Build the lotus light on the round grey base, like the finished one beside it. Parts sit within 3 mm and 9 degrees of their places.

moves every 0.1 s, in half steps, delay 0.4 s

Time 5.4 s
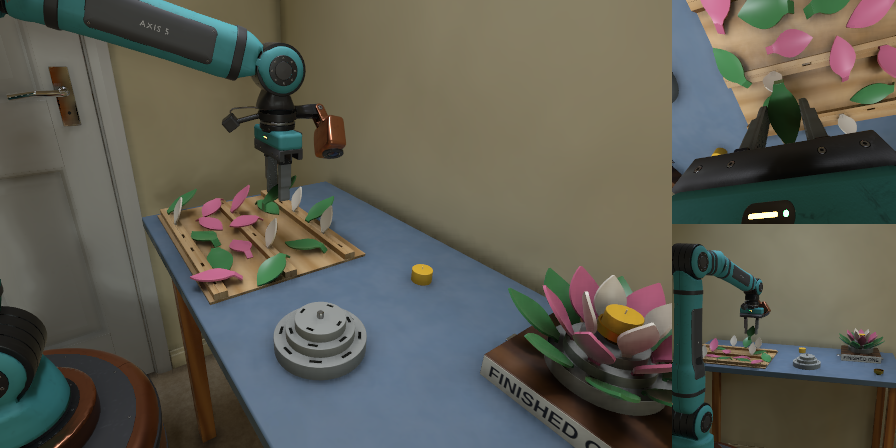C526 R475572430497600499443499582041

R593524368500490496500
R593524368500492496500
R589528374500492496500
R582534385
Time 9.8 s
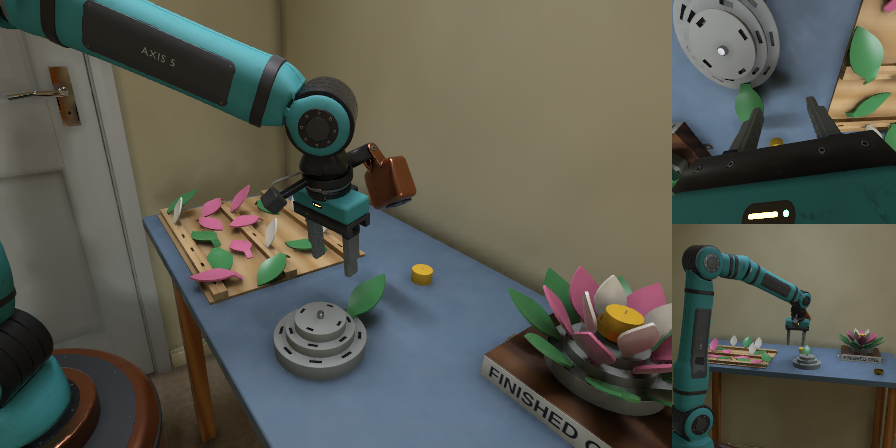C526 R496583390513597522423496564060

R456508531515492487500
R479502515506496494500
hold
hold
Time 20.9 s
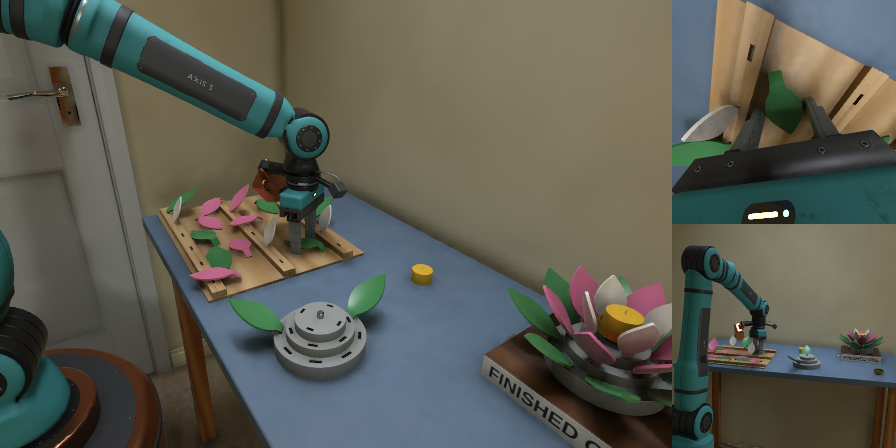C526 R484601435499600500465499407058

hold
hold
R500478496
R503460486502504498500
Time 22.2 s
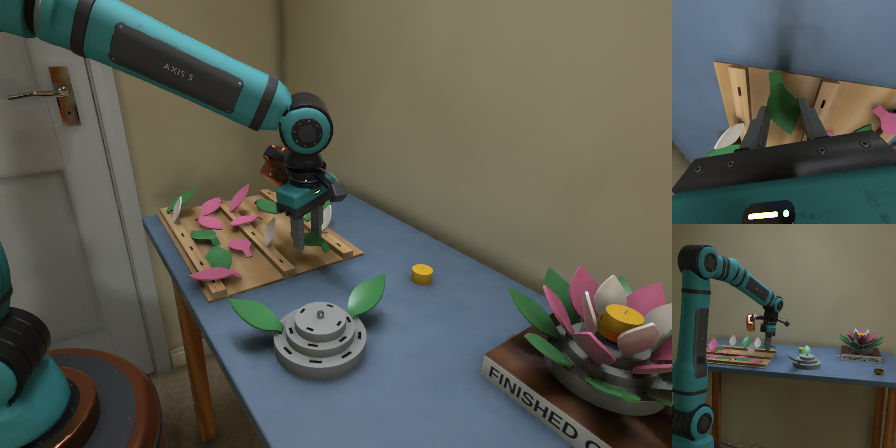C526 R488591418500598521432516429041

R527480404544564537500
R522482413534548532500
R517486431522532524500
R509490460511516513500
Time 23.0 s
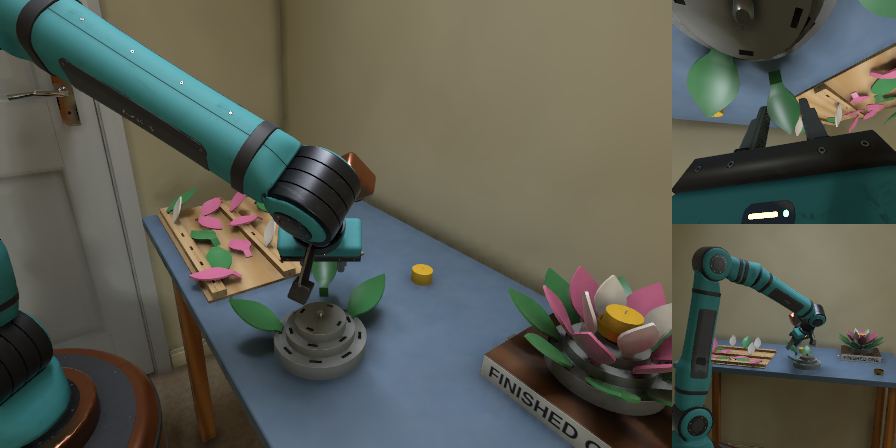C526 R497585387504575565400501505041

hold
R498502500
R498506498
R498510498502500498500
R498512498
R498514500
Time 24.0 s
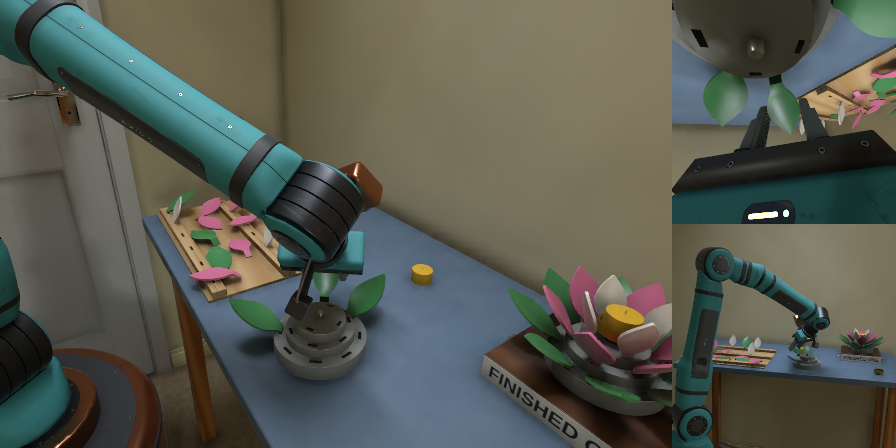C526 R497587386504574567400500506041

R496516498
hold
R496504500
hold
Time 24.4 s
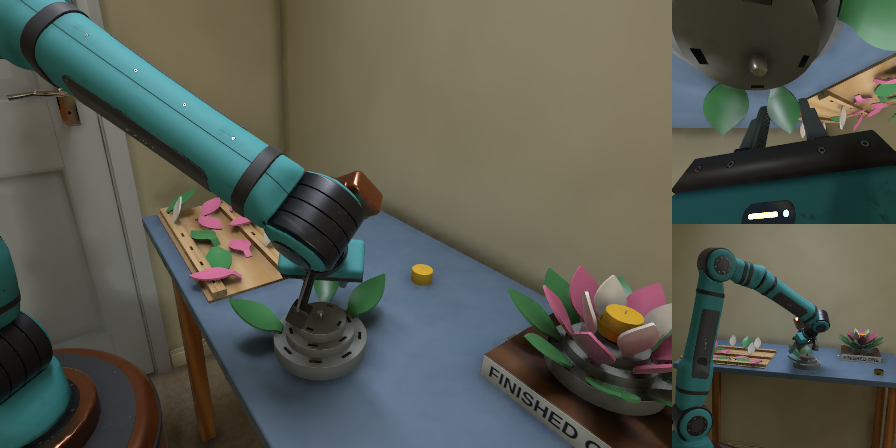C526 R497590386504574567400500506041

hold
R498500498500500500516
hold
hold
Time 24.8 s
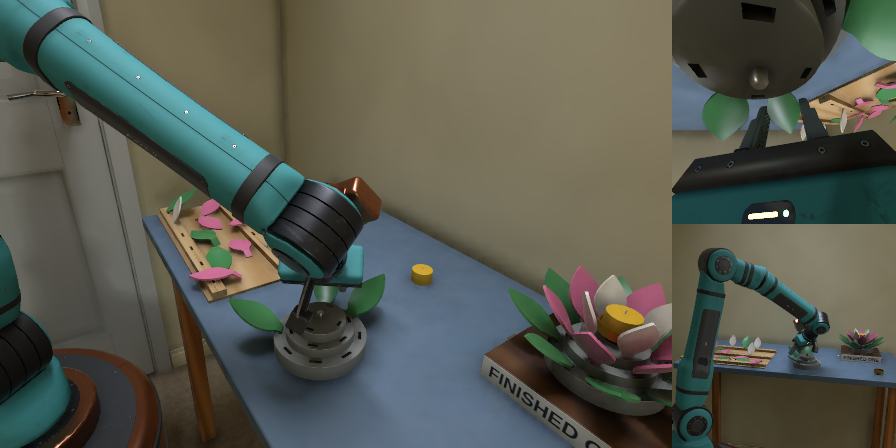C526 R497592386504574567400500506042

hold
hold
hold
R496472494
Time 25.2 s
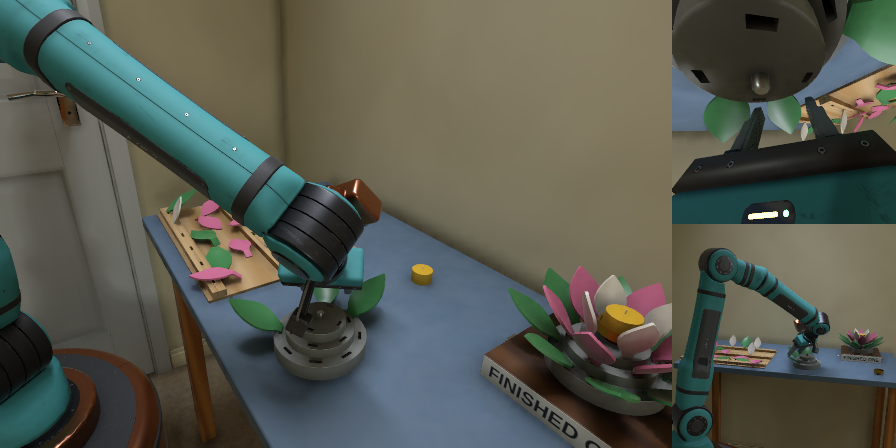C526 R497592385504574567400500506058

R496448496
R492424526496504504500
R491420568489510509500
R489438611481520519500
R485462637470530526500
R484484647462540530500
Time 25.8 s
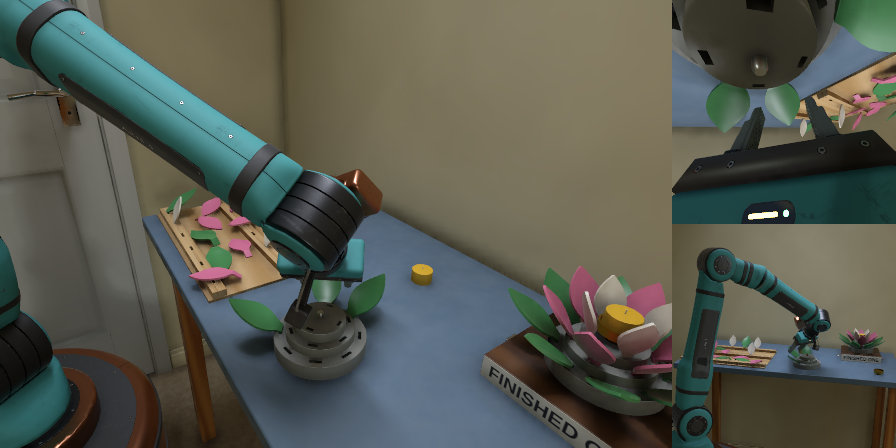C526 R497585386504575566400500507058

R484492647458548529500
R484498643454552527500
R485498641452554525500
R486498643452556521500
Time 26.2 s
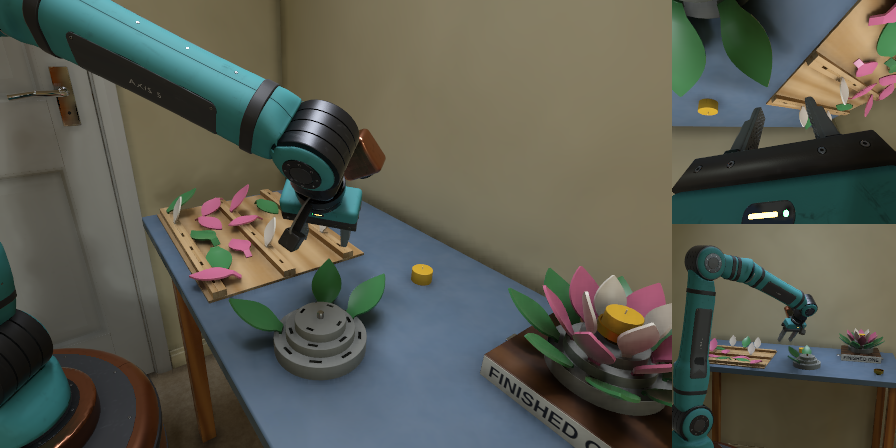C526 R495578407502585553403488523058

R486496647453558517500
R486496647457554513500
R484496643461548507500
R486496621472536504500
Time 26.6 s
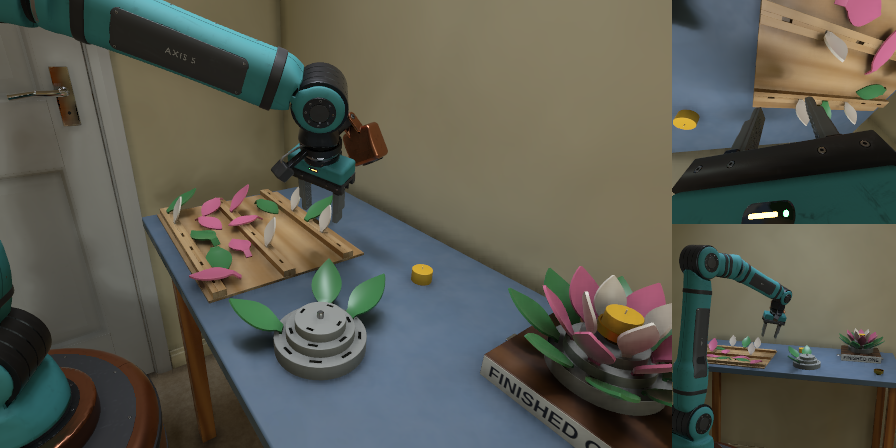C526 R493578432500597526419485556058

R488496595482524501500
R492496558492514501500
R496496528
hold
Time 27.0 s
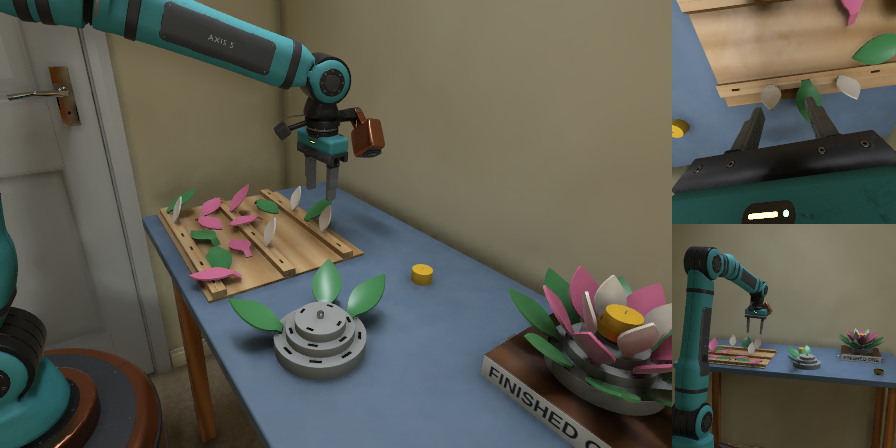C526 R491578457498600502439497580058

R498498500500500500500
hold
hold
R498520500
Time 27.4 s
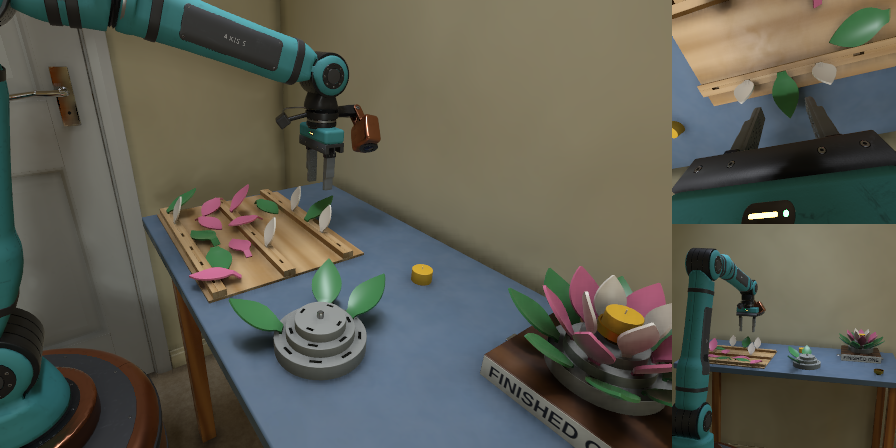C526 R490577464497600498444500583058

R496546500
R496572500
R496578498
R496568498
R496550498
R498528500
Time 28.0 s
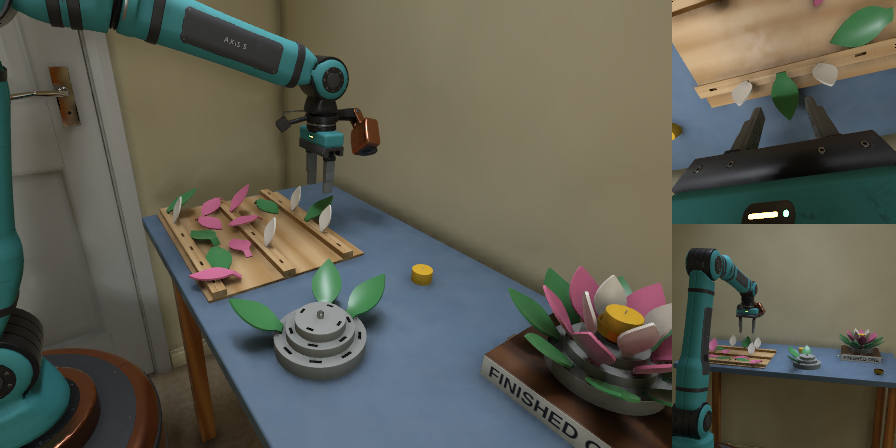C526 R490582464497600498444500583058

R498512500
hold
hold
R498496498500500500481
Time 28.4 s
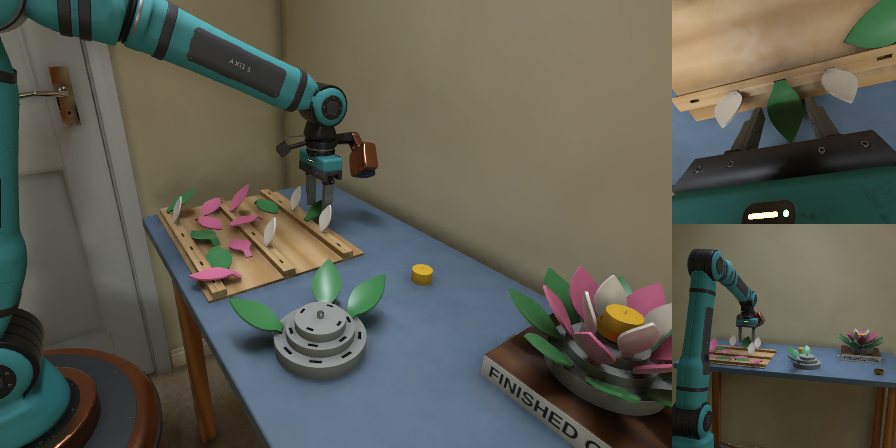C526 R490594464497600498444500583058

hold
hold
R498498500
hold
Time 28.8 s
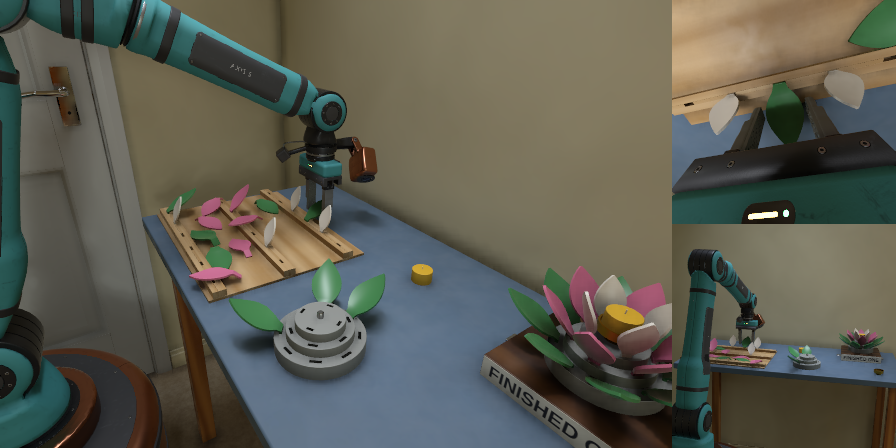C526 R490595464497600498444500583058

hold
hold
R498476500
R500452500
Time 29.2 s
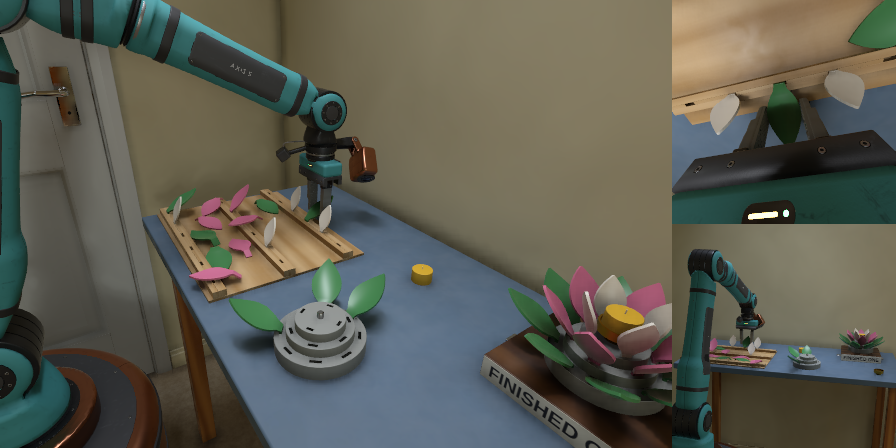C526 R490595464497600498444500583042

R500424494
R503412480500504500500
R510424441500514500500
R519444397500526500500
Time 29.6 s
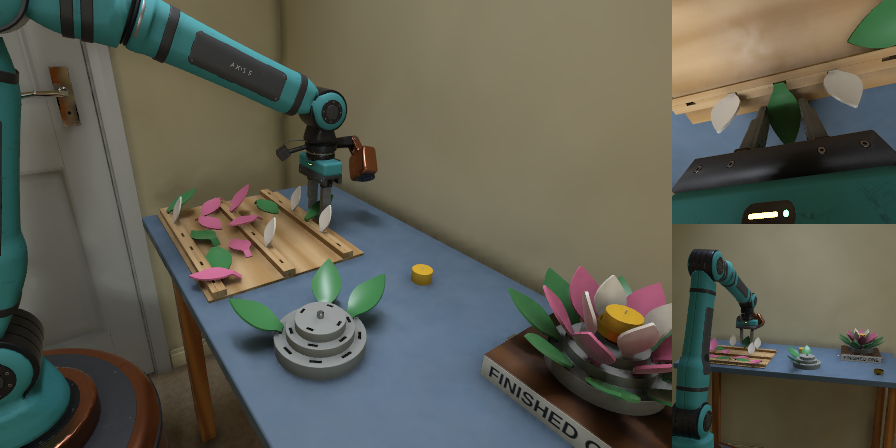C526 R490592464497600498444500583041

R523466363500536498500
R526480349500544498500
R524484345498552498500
R524488345498558498500
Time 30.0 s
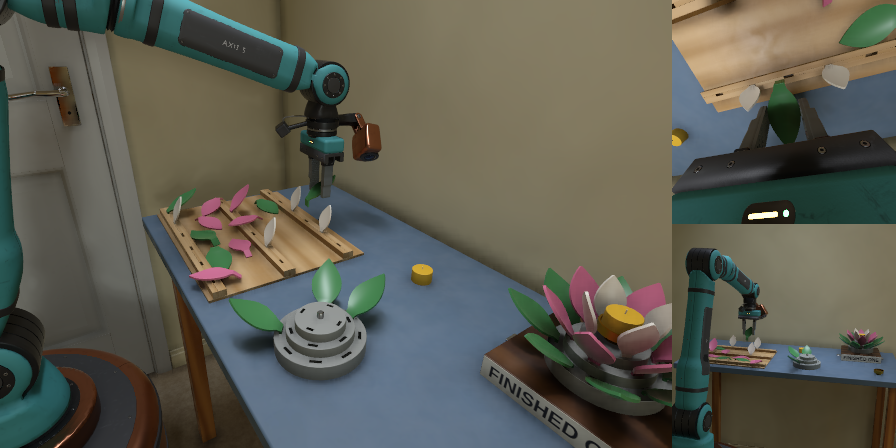C526 R492579456497600498450500587041

R524488345498562498500
R524488345498564498500
R527488343498566498500
R526488345498568498500
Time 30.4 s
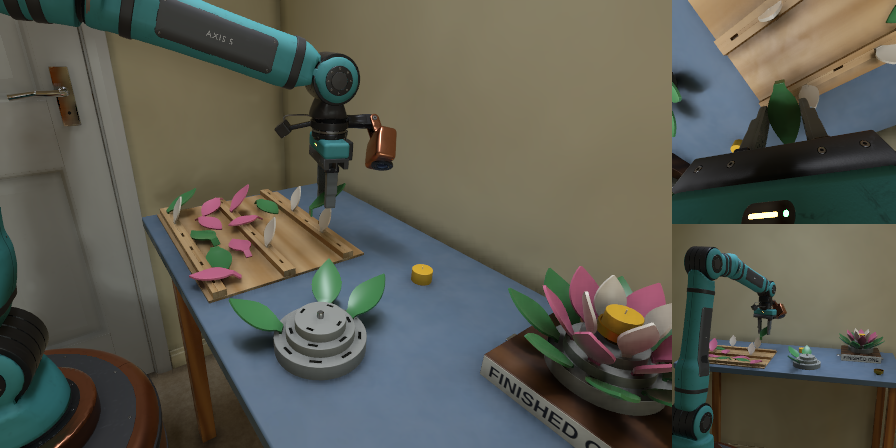C526 R496576429497600499478500598041

R526488345498568498500
R524488345498566498500
R525490343498562498500
R525492343498560498500
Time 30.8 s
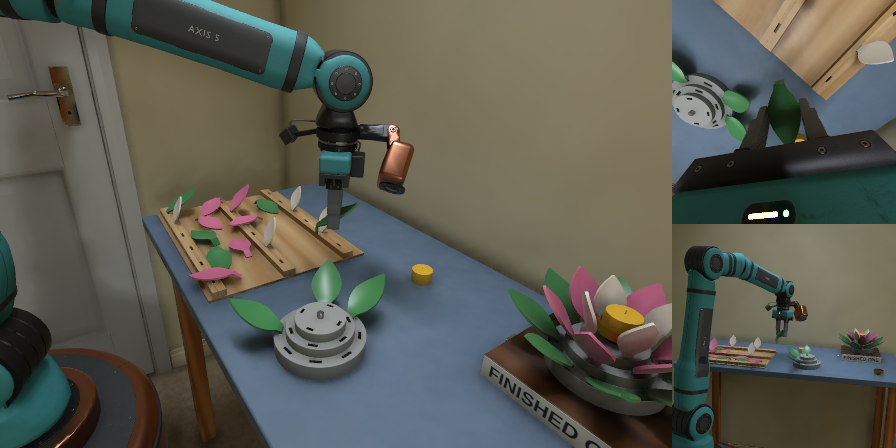C526 R501574402498600501517500599041

R526502345498554500500
R524514347498550500500
R523538363498540500500
R518558383498530500500
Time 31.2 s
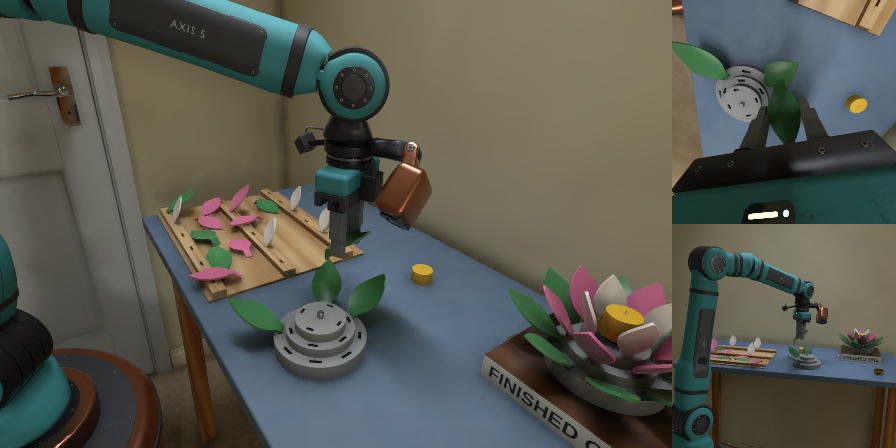C526 R505573376500600501553499585041

R511566423
R505562456
R501538484498502498500
hold
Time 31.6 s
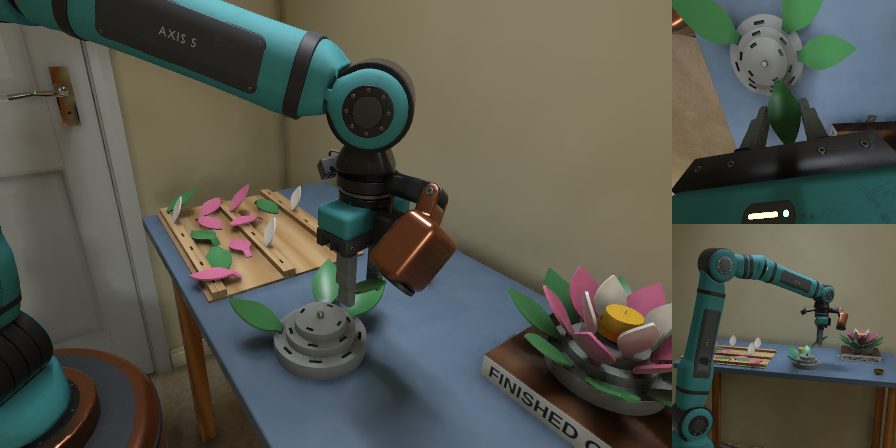C526 R510578351500600501573499568041

hold
R498498500498500500500
hold
hold
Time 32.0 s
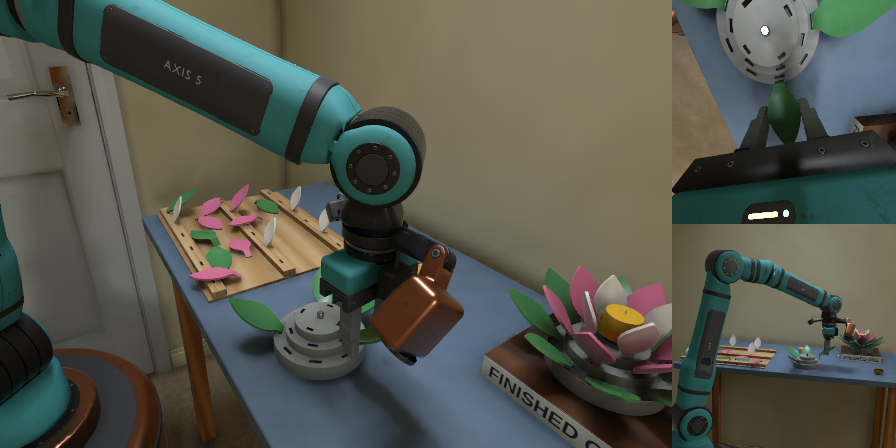C526 R511586346500600501575499566041

R498502502498500502500
R498508502498500504500
R498512504498500504500
R498512502498500504500
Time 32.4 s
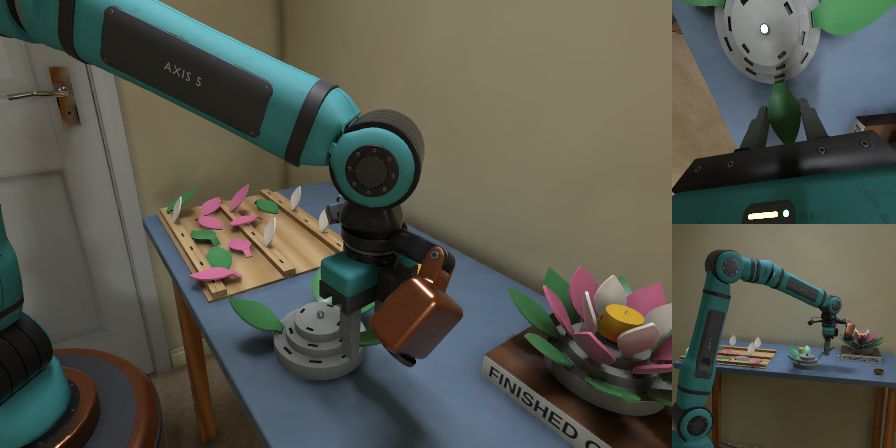C526 R511587346500600500575500566041

R496512502
R496512502
R496514502
R496514502
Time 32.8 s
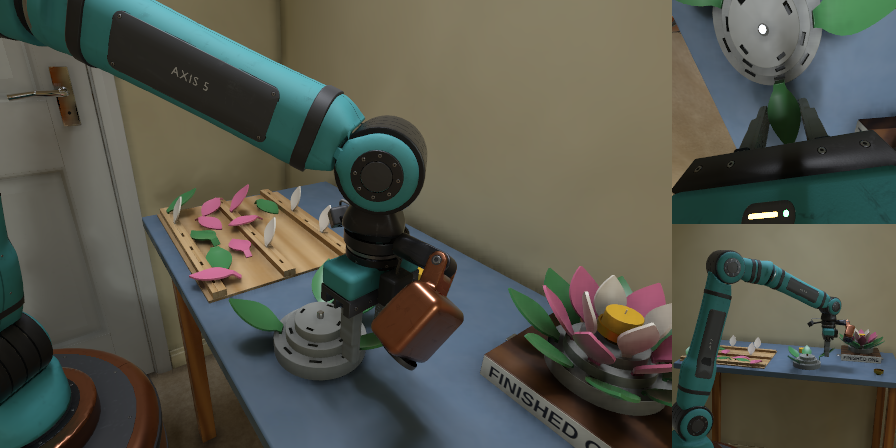C526 R511589346498600499575503566041

R496516502
R496516504
hold
R498504502
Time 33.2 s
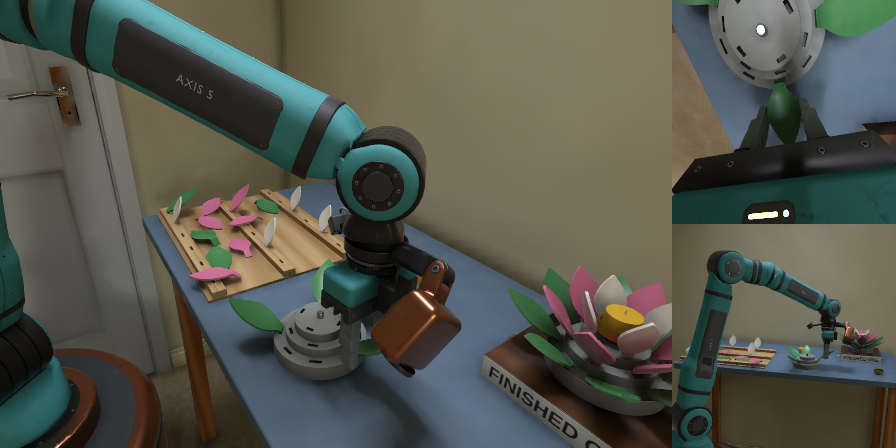C526 R510592346497600498575503566041

hold
hold
R496500502500500500516
hold
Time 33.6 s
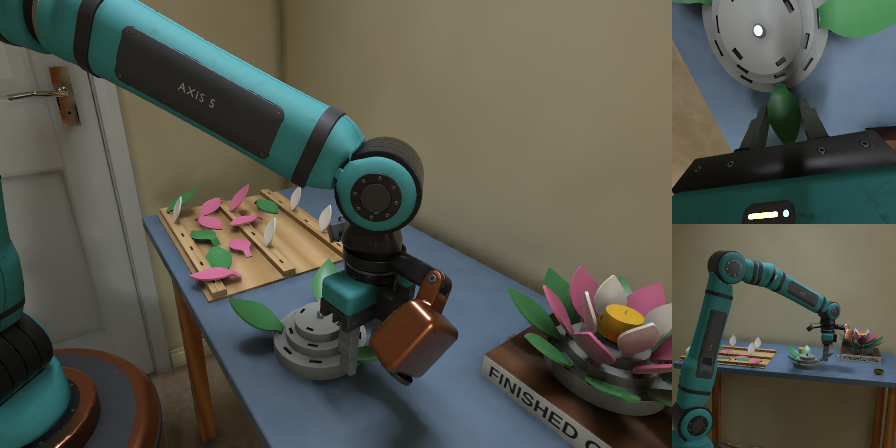C526 R510594346497600498575503566041

hold
hold
hold
hold
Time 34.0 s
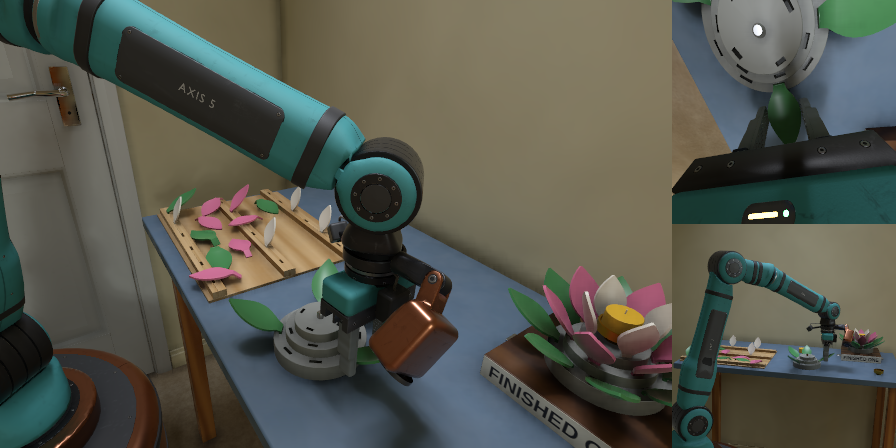C526 R510594347497600498575503566057

R498472500
R494448506
R470436536500494500500
R441442570500486500500
R415460603500476500500
R400476618502470500500
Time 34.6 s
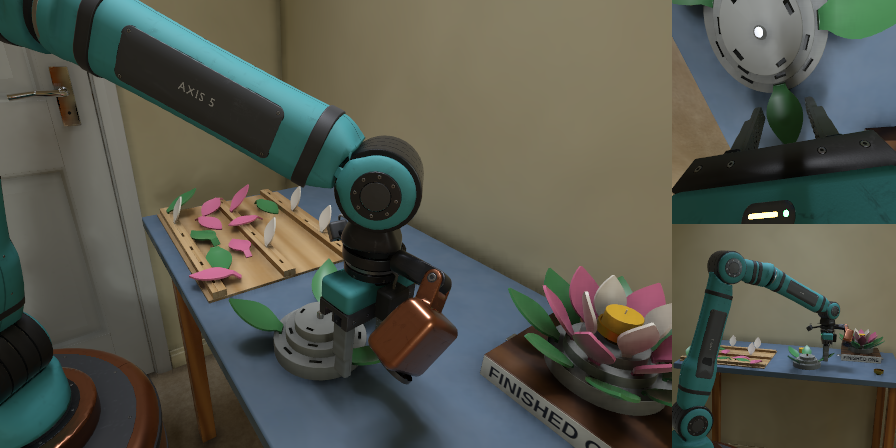C526 R510591347497600498575503566057

R393488625502464500500
R391490627502460500500
R391492627502458502500
R391492627502454502500
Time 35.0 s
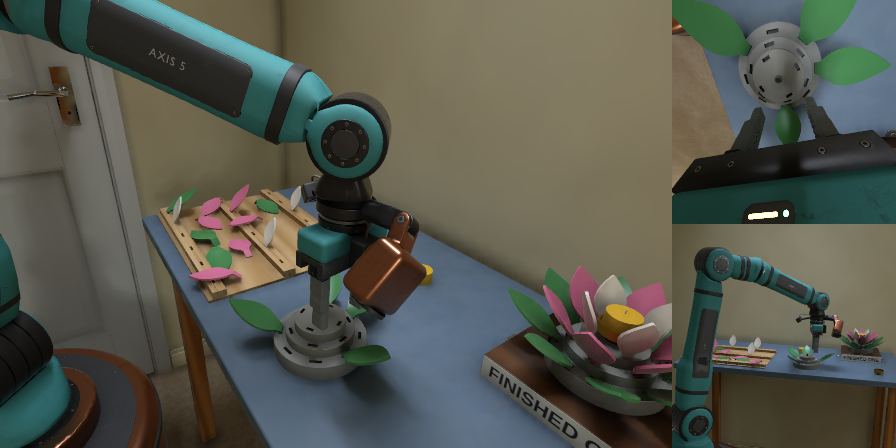C526 R498583362497600498567504574057

R391492627504452502500
R389492629504448502500
R389492629504448502500
R391492629502446502500
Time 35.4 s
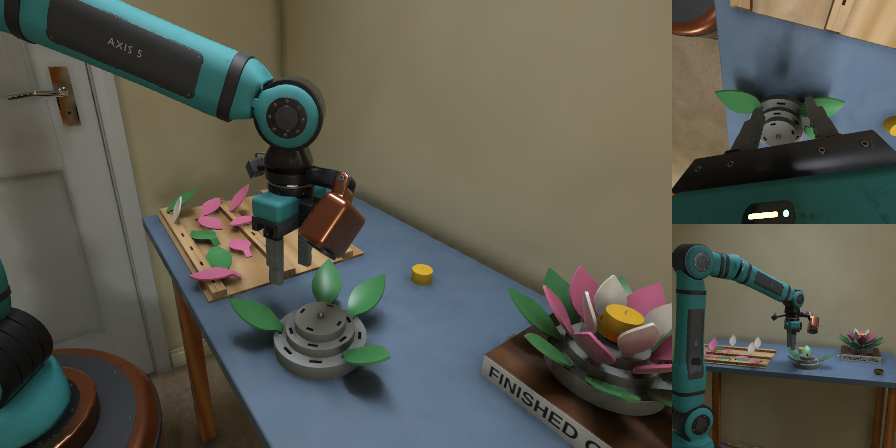C526 R480582384497600497546504589057

R393492629504448502500
R391492629504448502500
R391492629504448502500
R391492627504448502500
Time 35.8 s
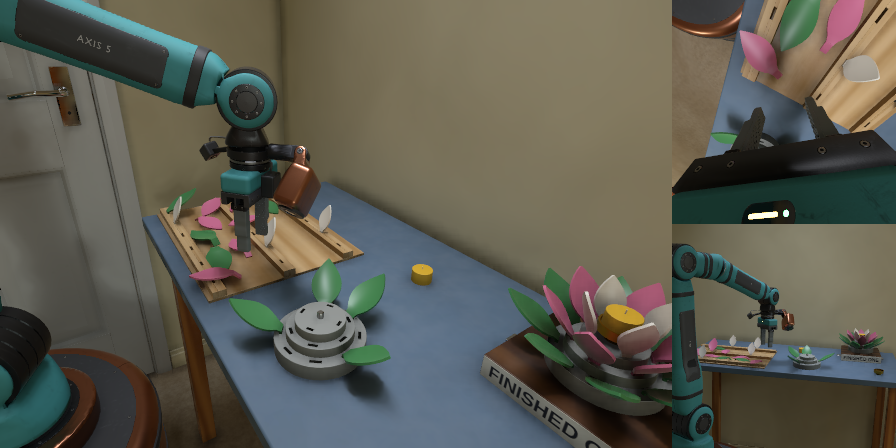C526 R461581406497600497517503599057

R393492627504450502500
R393492629504452502500
R391492629504456502500
R391492629504460502500
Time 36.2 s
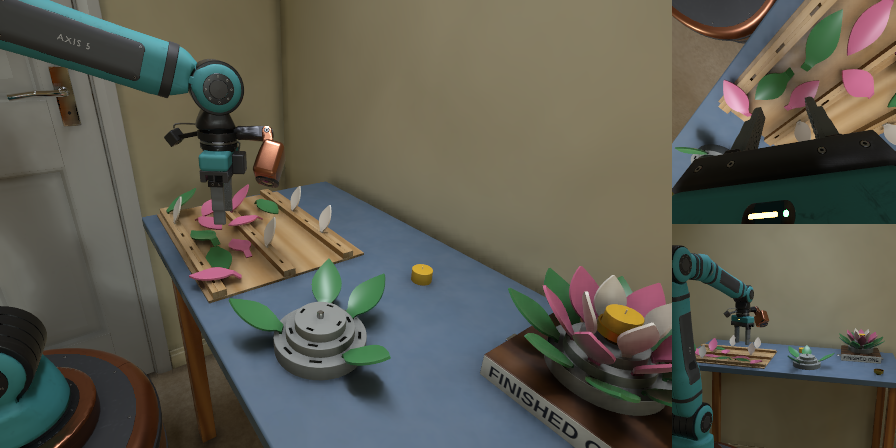C526 R442580429498600497485503599057

R396492623504466502500
R404492616502470502500
R421494595502478502500
R439496570502484502500
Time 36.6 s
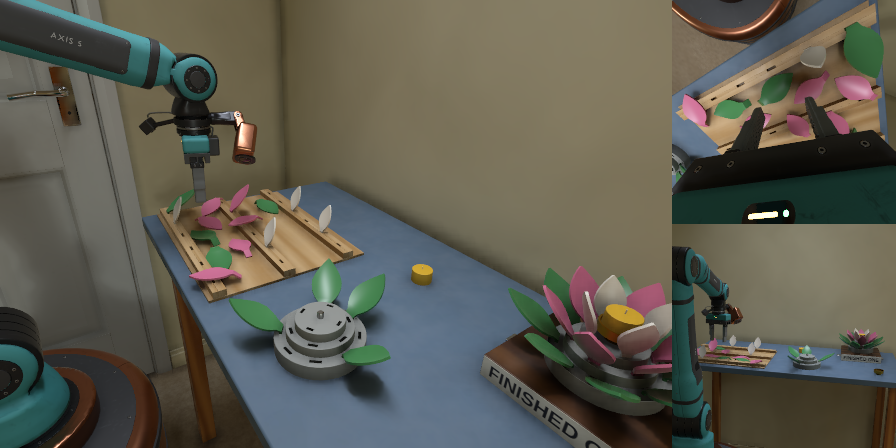C526 R424579451498600497459502591057

R463496542
hold
hold
hold
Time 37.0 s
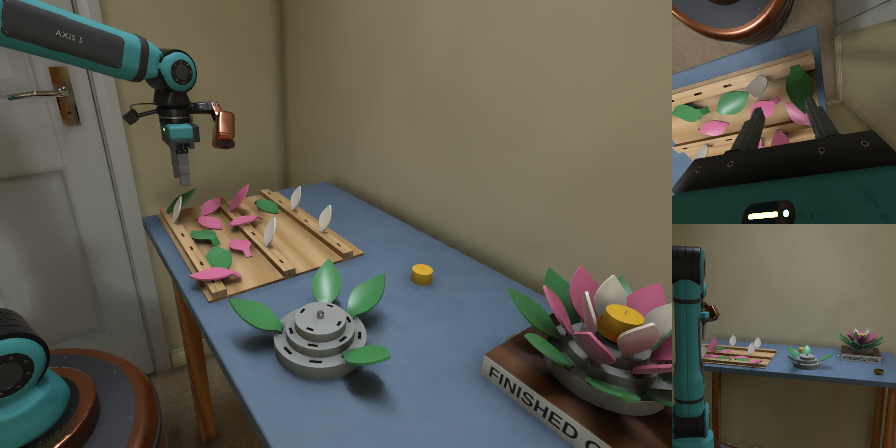C526 R410578468498600497445502584057

hold
hold
hold
R500498498
hold
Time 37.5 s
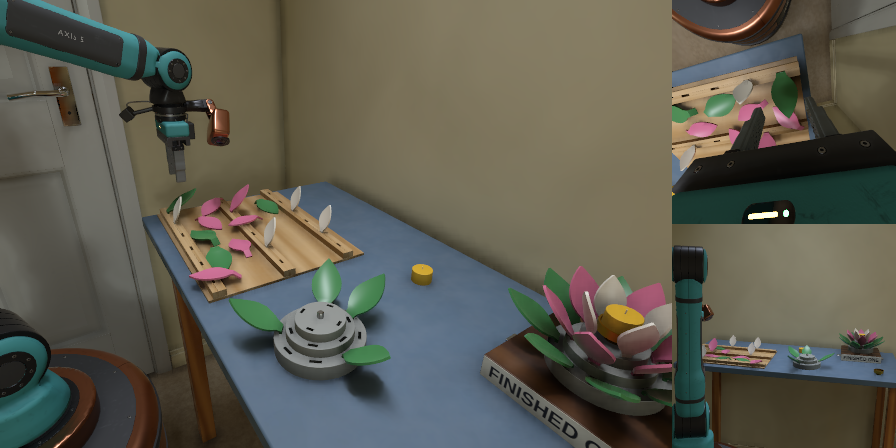C526 R408578471497600498444500583057

hold
R500498498
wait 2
R498522498
R496548498
R496572498
R496578498
R496568498502500500500
R498552498
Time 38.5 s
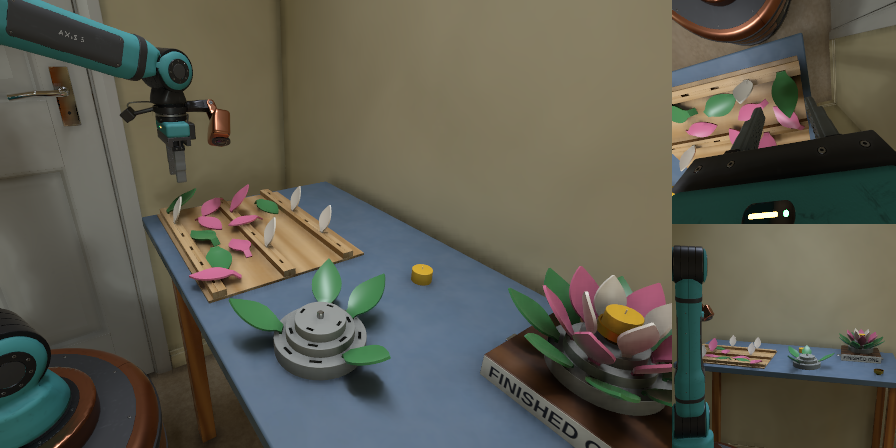C526 R408580471497600498444500583057

R498528498
hold
hold
hold
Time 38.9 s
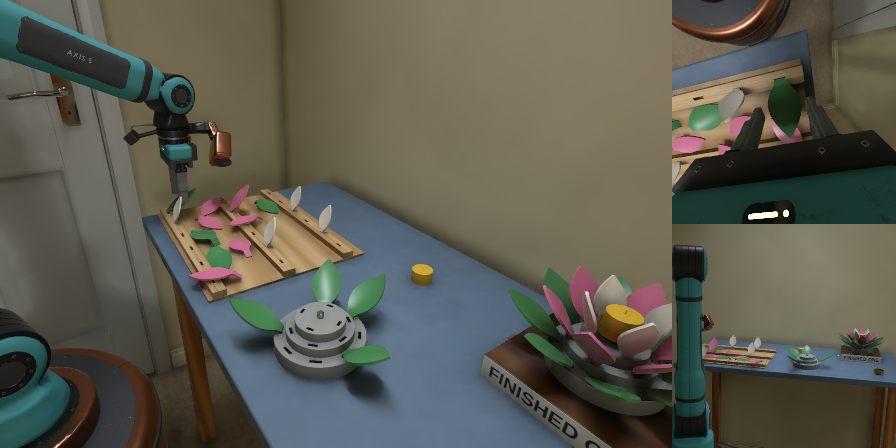C526 R407592471497600498444500583057

R500498500500500500482
hold
hold
hold
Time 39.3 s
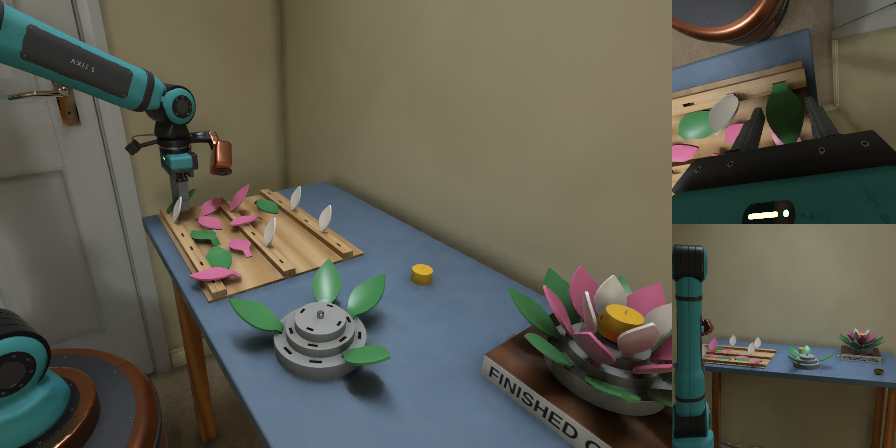C526 R407595471497600498444500583057

hold
hold
R500476498
R500450498
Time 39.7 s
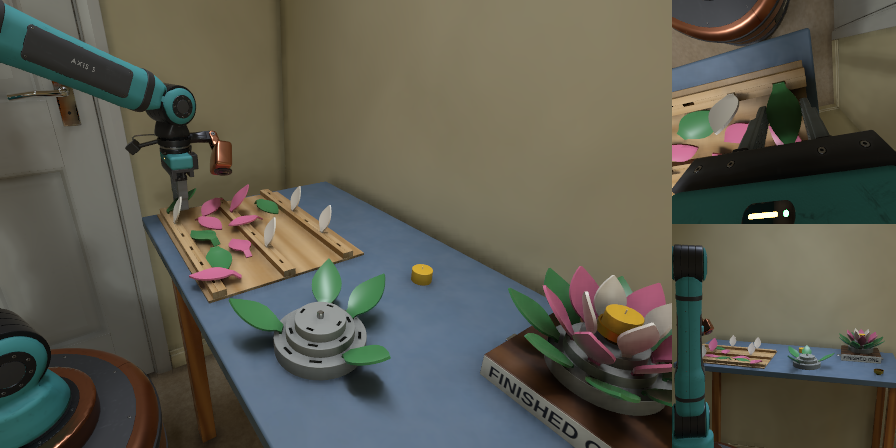C526 R407595471497600498444500583043

R502418496
R509400491
R536398464500504500500
R565406434500506500500
R592434406500510500500
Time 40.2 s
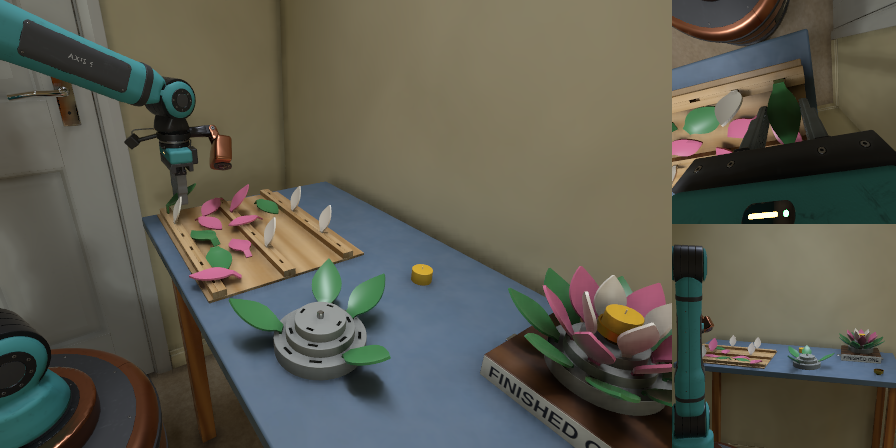C526 R408588471497600498444500583042

R607460393498514498500
R614486385498516498500
R616498381498518498500
R616506380498520498500
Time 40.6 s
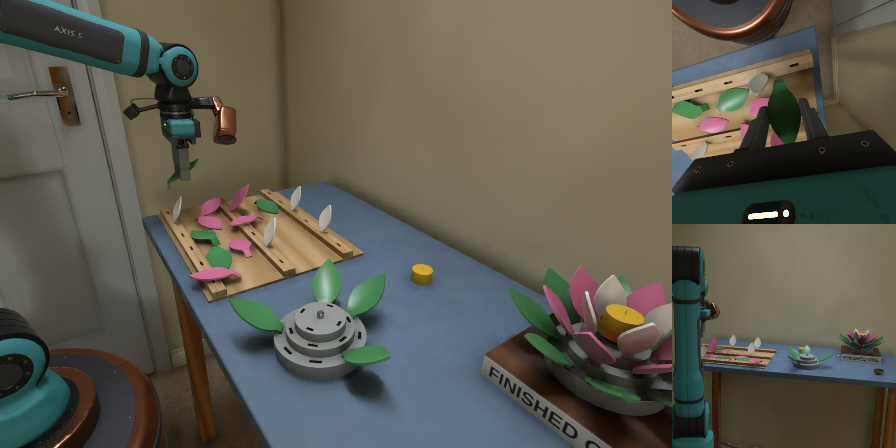C526 R417572462497600499447499585042

R618508380498522496500
R618510382498524496500
R618510382498524496500
R618508382498524498500
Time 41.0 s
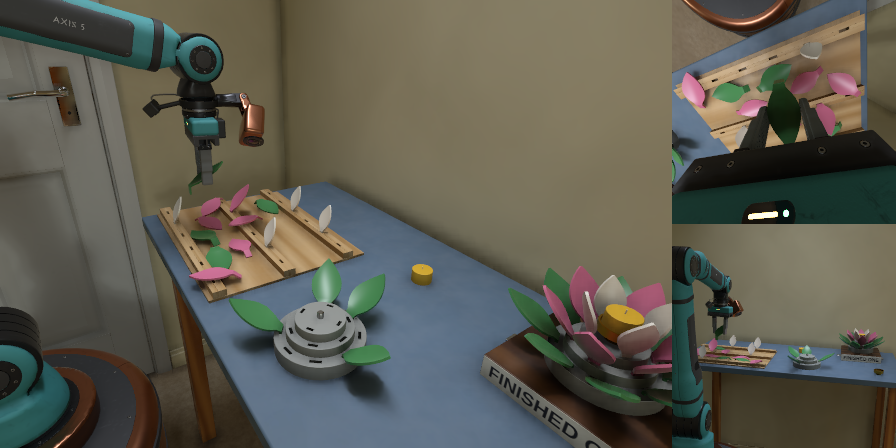C526 R437571442497600499456499590042

R618508382498526498500
R618508382498526498500
R618510382498526498500
R618510382498524498500
